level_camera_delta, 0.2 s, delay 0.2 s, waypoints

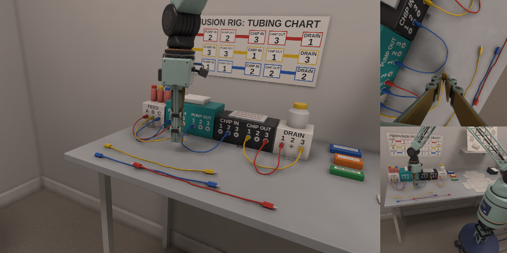R -28 283 754, 0 100 -1, -13 -1 -99, 11. Base. Camera 343, 2 32 95, 100 -6 0

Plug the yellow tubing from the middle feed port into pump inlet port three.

R498494533501460501489 B500500499
